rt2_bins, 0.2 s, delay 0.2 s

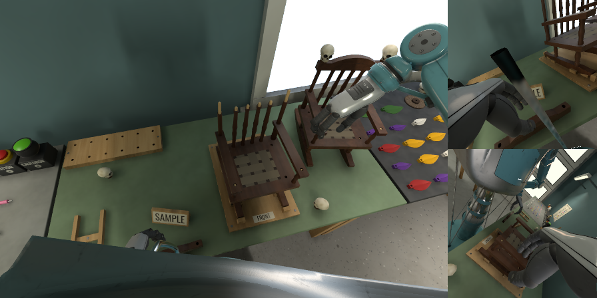R 462 -220 1047, 0 2 -100, -34 94 2, 41, tips 15 18 124, 24 75 125, 6 75 125. L 165 186 846, 14 -31 -94, -92 -40 -1, 32, tips 15 -23 124, 24 -70 125, 6 -70 125. Base. Camera 106 8 1460, 55 6 -84, 12 -99 0

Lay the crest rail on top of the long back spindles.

0 128 128 128 128 128 128 145 128 128 128 128 128 128 128 128 128 128 128 112 128 128 128 169 128 128 128 128 128 128 128 128 128 128 128 128
